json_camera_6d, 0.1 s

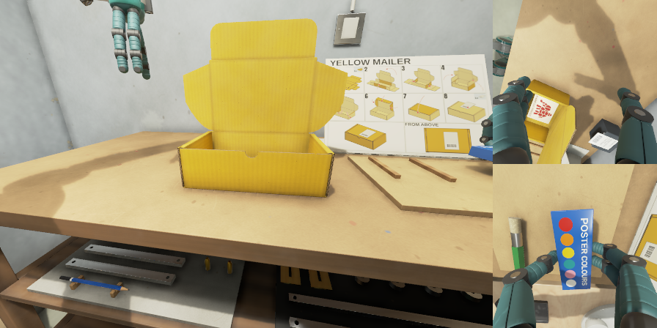R 526 -29 366, 1 94 34, 2 -35 94, 44, tips 0 -31 145, 12 30 147, -12 30 147. L -225 -199 397, 0 94 34, -29 -33 90, 126, tips 0 75 145, 12 -74 147, -12 -74 147. Base. Head 10 20. Camera 158, 0 -94 -34
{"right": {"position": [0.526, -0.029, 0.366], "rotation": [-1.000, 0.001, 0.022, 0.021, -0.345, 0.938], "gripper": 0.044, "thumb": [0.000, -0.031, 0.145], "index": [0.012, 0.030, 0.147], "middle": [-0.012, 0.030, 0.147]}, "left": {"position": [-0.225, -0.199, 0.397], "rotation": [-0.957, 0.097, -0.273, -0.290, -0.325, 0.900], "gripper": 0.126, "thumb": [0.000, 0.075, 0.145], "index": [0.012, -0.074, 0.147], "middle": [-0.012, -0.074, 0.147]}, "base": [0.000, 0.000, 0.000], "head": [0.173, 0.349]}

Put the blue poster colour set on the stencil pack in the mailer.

{"right": {"position": [0.514, -0.063, 0.348], "rotation": [-1.000, 0.000, 0.022, 0.020, -0.343, 0.939], "gripper": 0.029, "thumb": [0.000, -0.011, 0.139], "index": [0.012, 0.013, 0.143], "middle": [-0.012, 0.013, 0.143]}, "left": {"position": [-0.225, -0.199, 0.396], "rotation": [-0.957, 0.097, -0.273, -0.290, -0.326, 0.900], "gripper": 0.126, "thumb": [0.000, 0.074, 0.145], "index": [0.012, -0.074, 0.147], "middle": [-0.012, -0.073, 0.147]}, "base": [0.000, 0.000, 0.000], "head": [0.172, 0.349]}
